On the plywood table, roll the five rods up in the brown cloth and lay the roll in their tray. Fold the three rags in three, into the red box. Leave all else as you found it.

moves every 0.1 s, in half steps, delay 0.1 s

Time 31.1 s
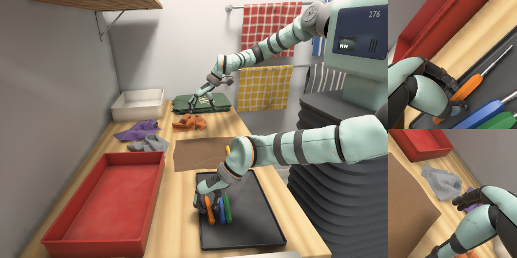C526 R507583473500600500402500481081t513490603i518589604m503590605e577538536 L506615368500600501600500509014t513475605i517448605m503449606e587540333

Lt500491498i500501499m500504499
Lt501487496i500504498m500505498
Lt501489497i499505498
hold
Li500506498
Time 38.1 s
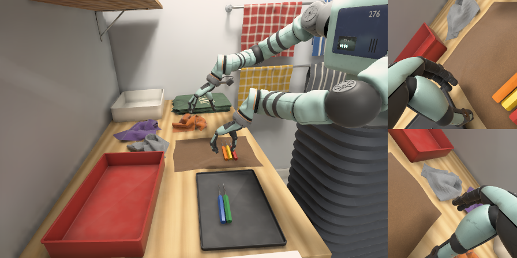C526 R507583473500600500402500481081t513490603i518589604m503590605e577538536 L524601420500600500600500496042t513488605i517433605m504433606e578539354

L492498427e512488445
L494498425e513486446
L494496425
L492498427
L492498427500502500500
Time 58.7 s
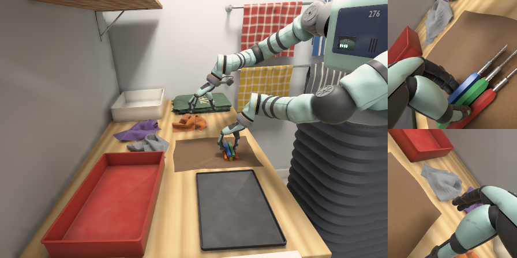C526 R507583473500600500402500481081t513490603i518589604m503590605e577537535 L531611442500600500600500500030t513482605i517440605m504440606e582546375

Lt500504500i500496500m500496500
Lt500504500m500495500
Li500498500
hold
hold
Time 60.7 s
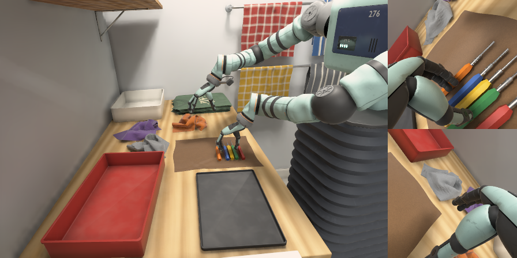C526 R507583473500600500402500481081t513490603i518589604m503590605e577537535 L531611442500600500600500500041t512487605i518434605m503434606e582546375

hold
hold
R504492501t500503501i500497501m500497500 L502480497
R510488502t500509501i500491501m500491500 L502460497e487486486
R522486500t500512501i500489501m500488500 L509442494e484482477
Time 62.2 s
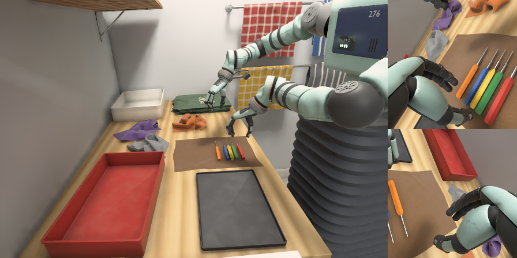C526 R523579468499600500416499445035t513517604i518563605m503565605e582531543 L541593433499600501594501465040t513487605i518434605m503435606e578538352

R536494483501470498500 L526482477500526500500e498474460
R537492482500472500500 L526482477500526500500e498470460
R537492482498472499500 L524482475500526500500
R536494483500470500500 L527484475501526498500
R534494482500470500500 L527482475501526498500
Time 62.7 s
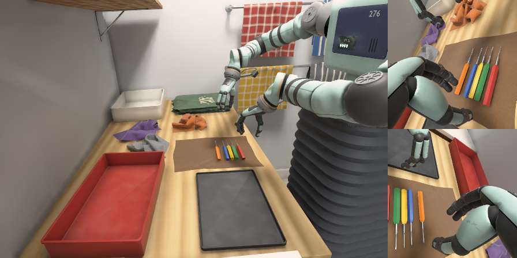C526 R532578464500600500435500424040t513513604i518566605m503566605e583528545 L547588427499600500582501443040t513487605i518434605m503435606e578532341

R536494483501470498500 L526482477500528500500
R537492482500470500500 L526482477498528499500
R535492481498470499500 L527482475498526499500
R536494483499472497500 L527482475500526500500
R536494483500472500500 L526482477501526498500
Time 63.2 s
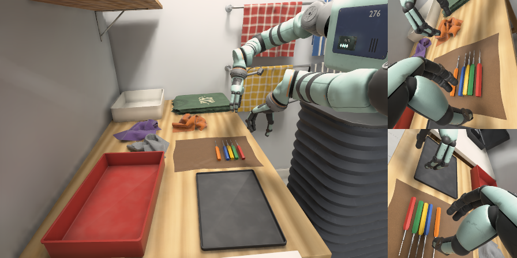C526 R542577459499600500460500408040t513513604i518566605m503566605e582525546 L554584421499600500564501423040t513487605i518434605m503435606e580524331

R537494482500470500500 L524482475501526498500
R537494482500470500500 L527482475500526500500
R534494482500470500500 L527482475498526499500
R536494483501470498500 L526482477498526499500
R536492483501470498500 L526482477500526500500
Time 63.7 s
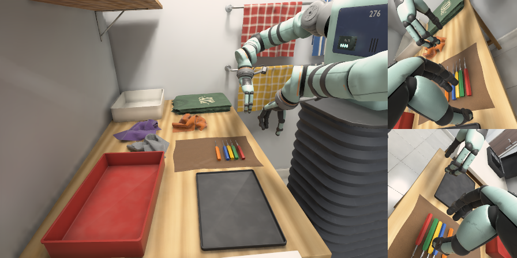C526 R551576455499600500488500401040t513513604i518566605m503566605e580525545 L562580414499600500543501410040t513487605i518434605m503435606e582514323

R536492483500472500500 L526484477500526500500
R534494482500472500500 L525484478499526497500
R526496487500478500500 L520486482499520497500
R518496491498484499500 L514488487500514500500
R512496496 L509492494500508500500
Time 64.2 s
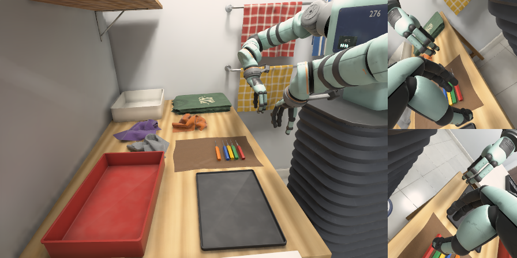C526 R560575450499600500514500401040t513513604i518566605m503566605e577526542 L568576408500600501521501402040t513487605i518434605m503435606e584504318

hold
hold
hold
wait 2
R504496498
R504494498
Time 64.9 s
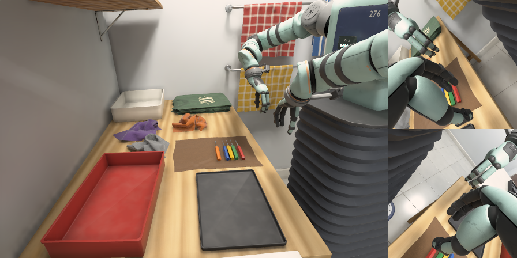C526 R561575450500600500517500402040t513513604i518566605m503566605e576526542 L568575407500600501517501401040t513487605i518434605m503435606e584502318

hold
hold
hold
B503497495
B512488481
B521478466
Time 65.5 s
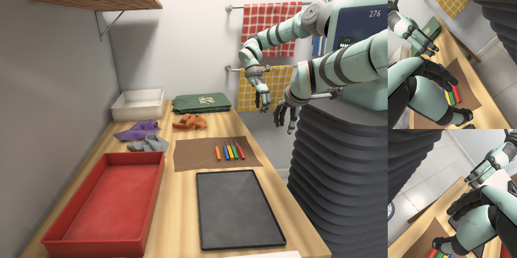C526 R561574450500600500517500401040t513513604i518566605m503566605e576526542 L568575408499600501517501401040t513487605i518434605m503435606e583502319

B524474459
B522478464
B513487479
hold
hold
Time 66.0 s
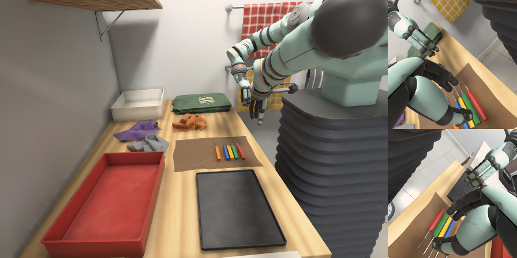C526 R550575471501600499505499400040t513513604i518566605m503566605e578526558 L551576428501600500505500400040t513487605i518434605m503435606e558502336

R516492484503500502500
hold
hold
hold
hold
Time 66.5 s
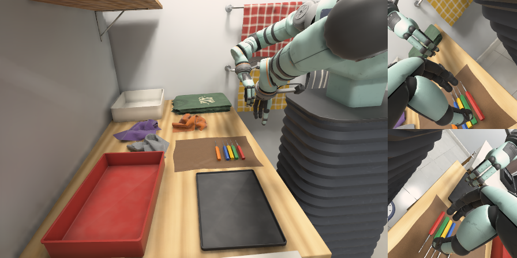C526 R553574468500600500505500400040t513513604i518566605m503566605e578526558 L554575425500600501505501400040t513487605i518434605m503435606e558502336

hold
hold
hold
R501504498 L501504498
R499516502e490506500 L499516502e497522501
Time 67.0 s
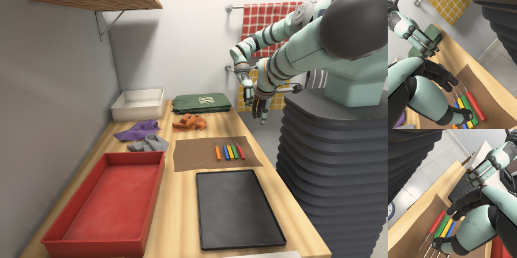C526 R553574469500600500505500400040t513513604i518566605m503566605e578526558 L554575426500600501505501400040t513487605i518434605m503435606e558502336

R499530502e485516504 L499530502e495542497
R500542500e485530504 L500542500e493556495
R501548498e487536501 L501550498500500500500e493560495
R504546498e489536502 L504548498e492558497
R504542498500500500500e489536502 L504540498500500500500e492554497
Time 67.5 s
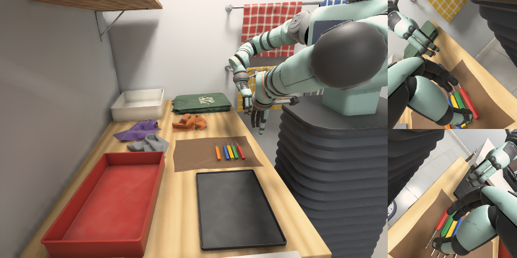C526 R552585469500600500505500400040t513513604i518566605m503566605e576532559 L554585426500600501505501400040t513487605i518434605m503435606e557515335

R503538499e489536502 L503536499e491550496
R502536501e489536502 L503538499e491550496
R501538498e487536501 L503540499e491552496
R501536498e487534501 L503536499e491550496
R503532499e488532504 L503532499e491548496
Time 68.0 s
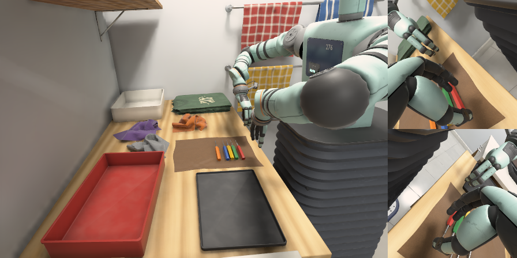C526 R552597469500600500505500400040t513513604i518566605m503566605e573542560 L554598426500600500505500400040t513487605i518434605m503435606e554530334

R503530499e486530503 L503530499e489548495
R503524499e483526503 L503522499e489544495
Re488512504 L500510500e491528496
Le496508499
L503496499
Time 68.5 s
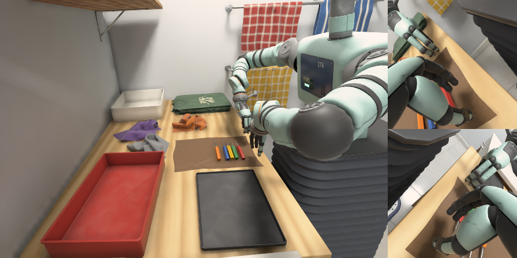C526 R552605469500600500505500400040t513513604i518566605m503566605e570549561 L554605426500600501505500400040t513487605i518434605m503435606e551542332

hold
hold
hold
R499506497 L501506503
R501514498 L501514506
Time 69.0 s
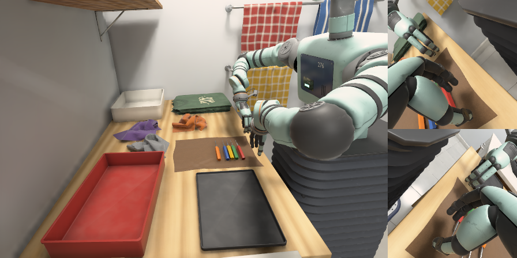C526 R552604469500600500505500400040t513513604i518566605m503566605e570549561 L554605426500600501505501400040t513487605i518434605m503435606e552541332

R503522499 L501522506499500502500
R501528498 L501526506
R501530498 L501528506
R502528497 L499528504
R501522498 L502522501
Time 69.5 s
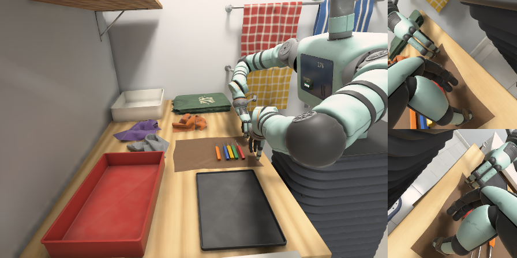C526 R552611469500600500505500400040t513513604i518566605m503566605e570553560 L554611428500600500505500400040t513487605i518434605m503435606e551547334

R501514498 L503514499
R503506499
hold
hold
hold
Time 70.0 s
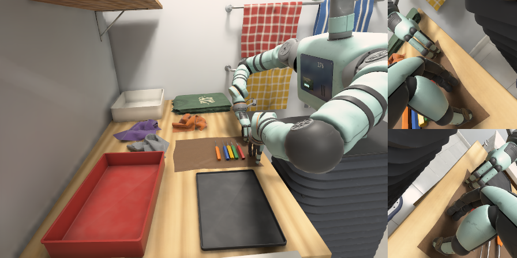C526 R552615469500600500505500400040t513513604i518566605m503566605e571556559 L553615428500600500505500400040t513487605i518434605m503435606e552550335

hold
L502500501
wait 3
L501498498
R501500498 L501500498
R501502498 L501502498
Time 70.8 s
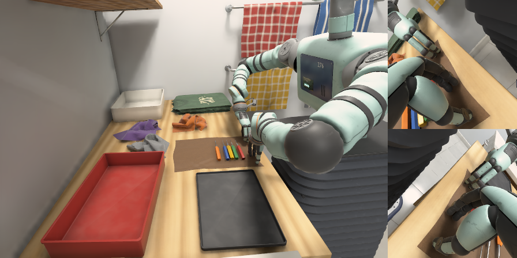C526 R552615469500600500505500400040t513513604i518566605m503566605e571556559 L553615428500600500505500400040t513487605i518434605m503435606e551550335

R503502499 L502502501
R503500499 L502504501
Lm500499500
R501500498 L501502498t500499500
Li499500500
R503500499500498500500
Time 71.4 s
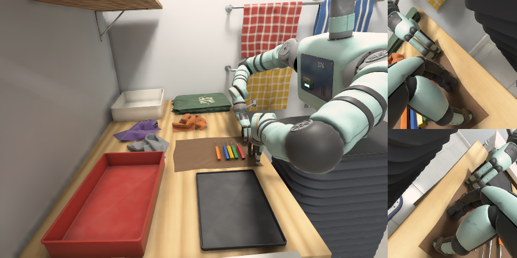C526 R552616469500600500505500400040t513513604i518565605m503565605e571557559 L553616428500600500505500400040t513488605i518434605m503435605e551550335

Lm500498500
Lt500499499
R500500500 L503502499
Li500501500
Rt499500501
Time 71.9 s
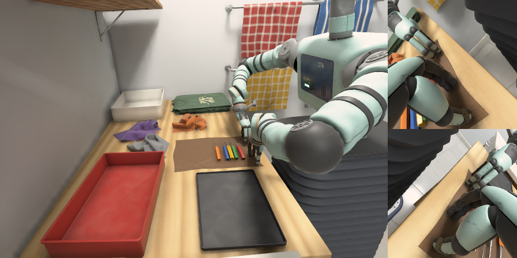C526 R552616469500600500505500400040t513513604i518565605m503565605e571557559 L553616428500600500505500400040t513487604i517434605m503434605e552550335

hold
hold
Rt499499500 Lt500500501
Li501501501
hold
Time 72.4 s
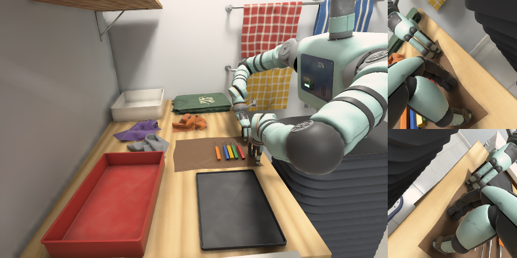C526 R552616469500600500505500400039t513514605i518566605m503565605e571556559 L553616428500600500505500400040t513487604i517434605m503434605e552551335

Lm500500501
Li501500500m500501500
Rt498499500 Lt500501500
hold
Rt498500500 Lt500499500i500502499
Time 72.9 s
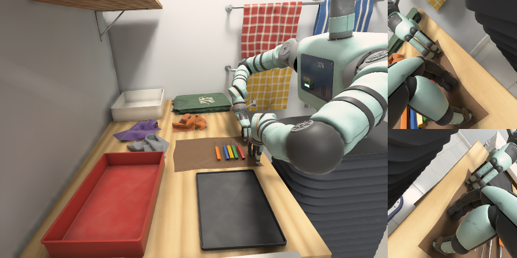C526 R552616469500600500505500400040t513513605i518566605m503565605e571556559 L553616428500600500505500400040t513487605i518435606m503434605e552550335

R501502498t499505500i500495500m500496500 Lt500495500i500506500m500505500
R502502497t500505500 L501502503
R502502494i500495500m500496500 L501502506t500495500m500505500
R503500492t500505500i500495500m500496500 L502502504t500495500i500506500m500505500
R503502492t500505500i500495500m500496501 L502502504t500495500i500507500m500505500
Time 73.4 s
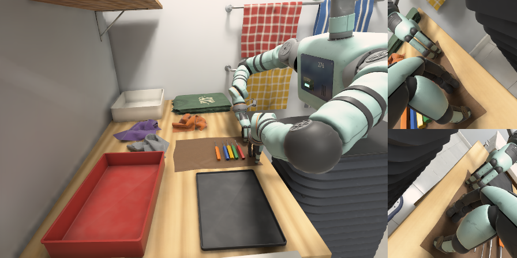C526 R552616468500600500505500400034t512515605i518562605m504562605e570557558 L553616429500600500505500400032t513483605i518439606m504439605e551551336

R503502492t500505500i500495500m500496501 L502502504t500495500i500507500m500505500
R502502494t500506500i500495500m500495500 L502502504t500495500i500507500m500505500
R502502494t501506500i500495500m500494500 L502502504t500495500i500508499m500505500
R503502492t501507500i500495500m500494500 L501504503t500495500i500508499m500505500
R503502492t500507500i500494500m500495500 L501502503t500494500i500508499m500505500
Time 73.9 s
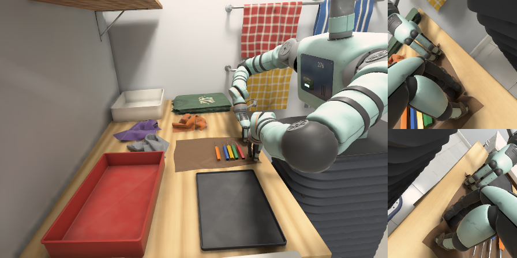C526 R552616467500600500505500400022t512520605i518555606m504555605e569558558 L553616431500600500505500400018t512477605i518446606m504446605e550551337

R503502492t500507500i500494500m500494500 L502502504t500494500m500505500
R503502492t500508499i500493499m500494499 L502504504t500494500i500507500m500505500
R502502494t501508499i500493499m500494499 L502502504t500494500i500507500m500505500
R502500494t501507500i500493500m500495500 L502504504t500493500i500508499m500505500
R502500494t500506500i500495500m500496500 Lt500493500i500507498m500505500
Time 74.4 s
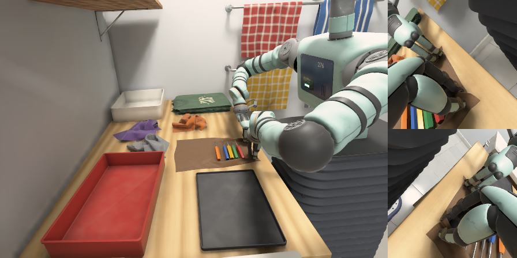C526 R552616465500600500505500400005t512529605i518547605m504546605e568559556 L553616432500600500505500400002t512469605i518455606m504454605e550552339

R502502497t500506500i500494499m500495500 L502502501t501497499m500506500
Rt500508499i500493498m500495500 Lt501496498m500505499
Rt501510497i499493498m500497499 Lt502482494i498510496m500505497
Rt502521492i498486494m501493496 Lt503471489i497516492m501507495
R500502500t504530486i497480490m501490494 L501504498t504465484i496519489m501509494
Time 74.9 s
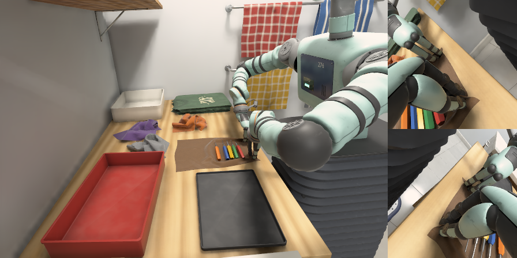C526 R552616464500600500506500400000t512532606i518542606m503542606e568560556 L553616433500600500505500400000t512470606i519459605m503459606e549552339

Rt504532484i497480489m501489494
hold
hold
R503500499m502490494
hold
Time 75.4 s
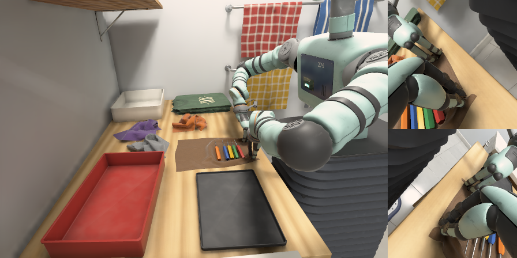C526 R552616464500600500505500400000t512534605i519541605m502541606e568560556 L553616433500600500505500400000t511467606i518459605m504458606e549552339

Lt505467485
hold
hold
hold
hold
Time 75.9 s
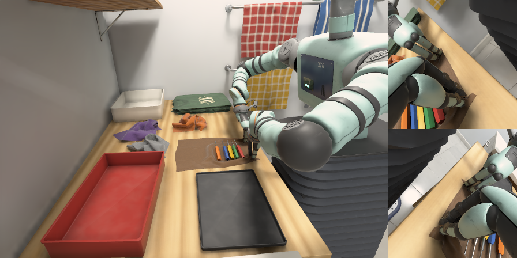C526 R552616464500600500505500400000t513534605i519541605m505542606e568560556 L553616433500600500505500400000t511467606i518458605m504457606e549552339

hold
R501496498 L500500500
R501492498 L500496500
R500486500 L500490500
R498482499 L501484498500498500500
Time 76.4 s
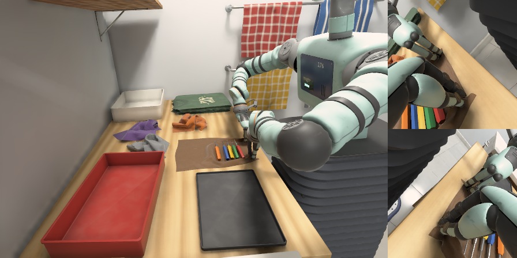C526 R552615464500600500505500400000t513534605i519541605m505542606e568559556 L553616433500600500505500400000t511467606i519458605m504457606e549552339

R499482497 L500482500
R499484497500502500500 L500482500
R496484499 L497482501
R494482498 L496482499
R494484498 L494484498
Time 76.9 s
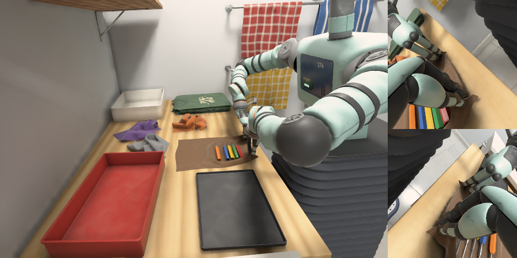C526 R551611464500600500505500400000t513534605i519541605m505542606e567557556 L552611433500600500506500400000t511467606i519458605m504457606e548548339

R492484497 L493484500
R491484499 L491486499
R491486499 L491486499
R491486499 L491486499
R491486499 L491486499
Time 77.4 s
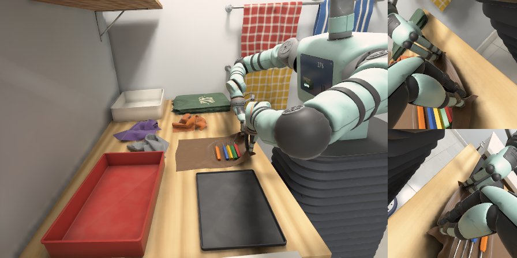C526 R548607464500600500505500400000t513534605i519541605m505542606e565554556 L549608433500600500505500400000t511467606i519458605m504457606e548544339

R494490498 L494488498
R498492499 L498492499
R500494500 L500496500
hold
hold
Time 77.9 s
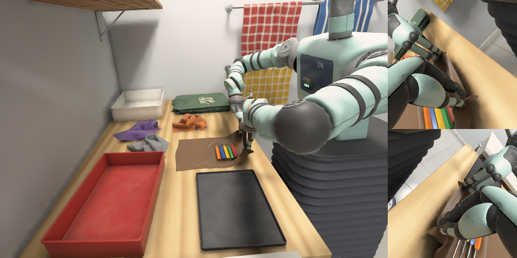C526 R547605464500600500505500400000t513534605i519541605m505542606e564553556 L547606433500600500506500400000t511467606i519458605m504457606e547542339

R501498498
hold
hold
hold
hold
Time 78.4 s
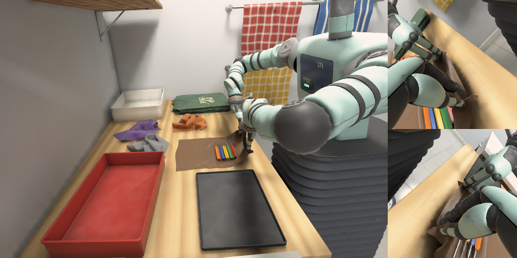C526 R546605464500600500505500400000t513534605i519541605m505542606e564553556 L547606433500600500506500400000t511467606i519458605m504457606e547542339

hold
hold
hold
hold
hold
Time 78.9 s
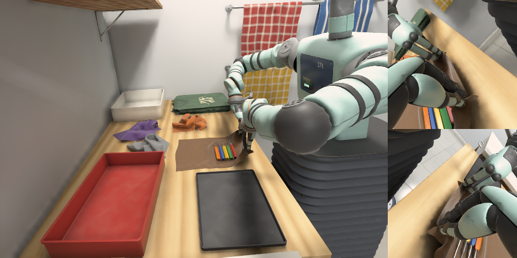C526 R546605464500600500505500400000t513534605i519541605m505542606e564553556 L547606433500600500506500400000t511467606i519458605m504457606e547542339

hold
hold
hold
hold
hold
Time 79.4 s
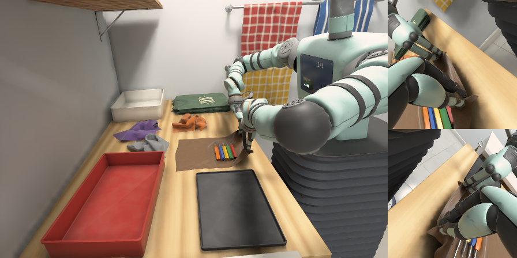C526 R546605464500600500505500400000t513534605i519541605m505542606e564553556 L547606433500600500506500400000t511467606i519458605m504457606e547542339

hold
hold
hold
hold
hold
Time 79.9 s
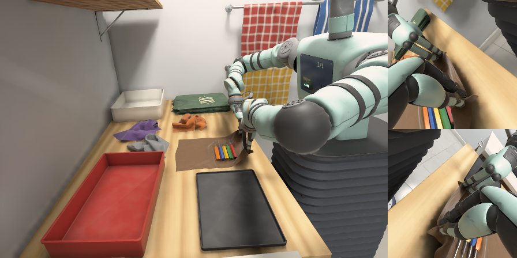C526 R546605464500600500505500400000t513534605i519541605m505542606e564553556 L547606433500600500506500400000t511467606i519458605m504457606e547542339

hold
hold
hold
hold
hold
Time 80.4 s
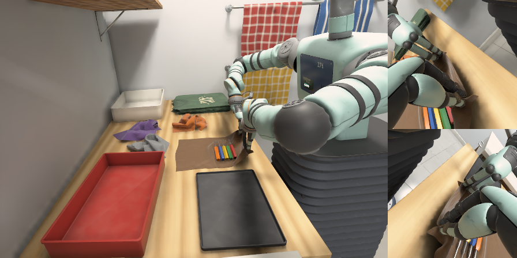C526 R546605464500600500505500400000t513534605i519541605m505542606e564553556 L547606433500600500506500400000t511467606i519458605m504457606e547542339

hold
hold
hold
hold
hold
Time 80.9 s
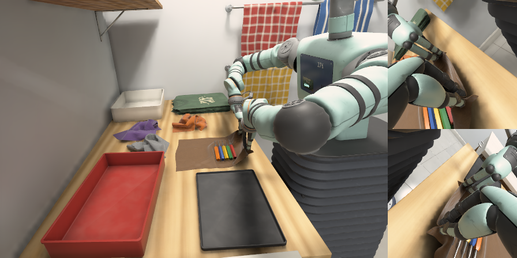C526 R546605464500600500505500400000t513534605i519541605m505542606e564553556 L547606433500600500506500400000t511467606i519458605m504457606e547542339

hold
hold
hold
L501496498
R498494499 L498494499501500498500
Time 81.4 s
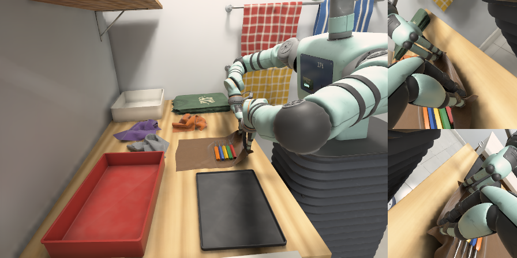C526 R546605464500600500505500400000t513534605i519541605m505542606e564553556 L547606433500600500506500400000t511467606i519458605m504457606e547542339

R493492500499500497500 L494492498
R487490498501500496500 L490490498501500496500
R485488497501500496500 L485486497499500494500
R482486497501498496500 L484484499501500496500
R482486497501498496500 L484486499502500494500
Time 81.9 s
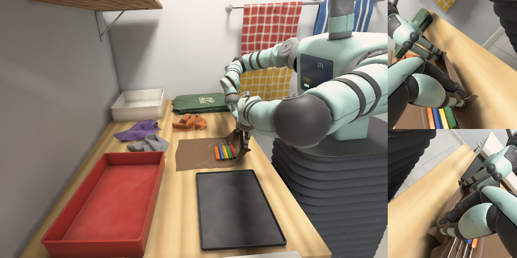C526 R543603463503600500505500400000t513534605i519541605m505542606e562552555 L544604432504600500506500400000t511467606i519458605m504457606e547539339

R484486499501500496500 L484486499501500496500
R484488499501500496500 L484486499501500496500
R482490497500500493500 L482488497500500493500
R481490496500500493500 L481490496500500493500
R481492496500500493500 L480492498500500493500
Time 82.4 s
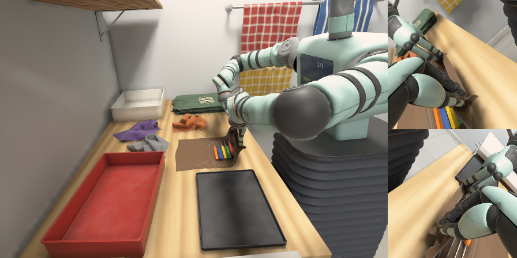C526 R538601463509600500506500400000t513534605i519541605m505542606e558550553 L539601432510600501505500400000t511467606i518458605m504457606e546536340

R480494498500500493500 L481494499500500493500
R481496499500500493500 L481496499500500493500
R481494499500500493500 L481496499501500491500
R480496498501500491500 L480496498501500491500
R480498498501500491500 L480498498500500493500e496504509
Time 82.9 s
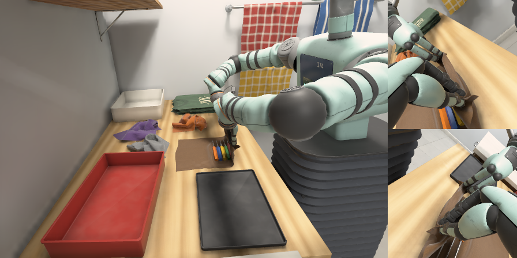C526 R532600463517599501506500400000t513534605i519541605m505542606e555550550 L533600432518598501505500400000t511467606i518458605m504457606e545536341

R480500498501500491500 L480500498500500493500
R480500498501502491500 L481500499501500491500
R482502497501502491500 L482502497501500488500
R481502499501500491500 L481504496501500488500
R480502498500500490500 L480504498501500491500
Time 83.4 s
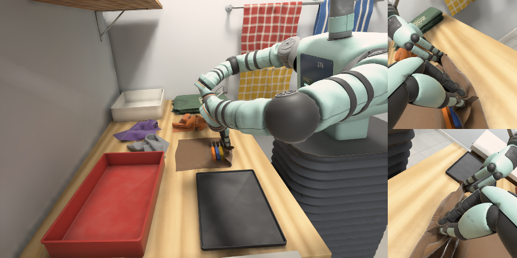C526 R526601462527596502505500400000t513534605i519541605m505542606e551551546 L527601431527596501505500400000t511467606i518459605m504457606e544539343

R482504497500500490500 L481504499501500491500
R487504498500500493500 L487502498500500493500
R491500499501500496500 L493500500501500496500
hold
R501498498
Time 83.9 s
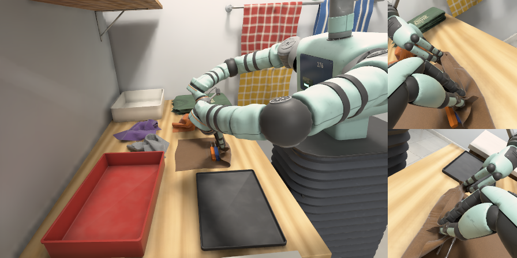C526 R522602462534594501505500400000t513534605i519541605m505542606e548552541 L523602431534594502505501400000t511467606i518459605m504457606e543543346

hold
hold
hold
hold
hold
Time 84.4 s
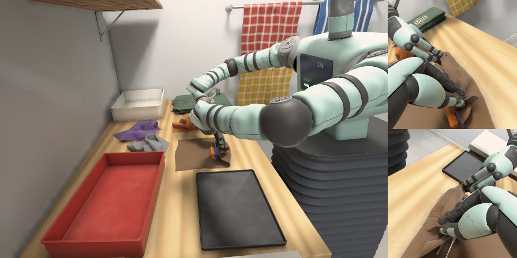C526 R522602462534594502505500400000t513534605i519541605m505542606e548552541 L523602431534594502505501400000t511467606i518459605m504457606e543543346

hold
hold
hold
hold
hold
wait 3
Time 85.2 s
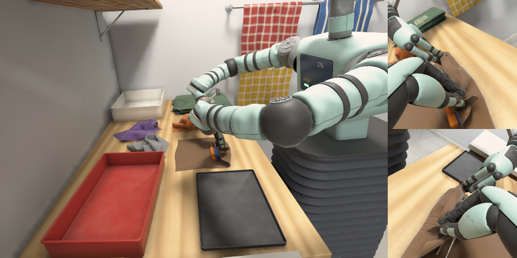C526 R522602462534594502505500400000t513534605i519541605m505542606e548552541 L523602431534594502505501400000t511467606i518459605m504457606e543543346

R498498499501500496500 L497500498499500497500
R493502500500500493500 L491502499500500493500
R488506499501500491500 L488506499500500490500
R486506500502500490500 L487508498500500490500
R484508499501500488500 L484508499501498488500
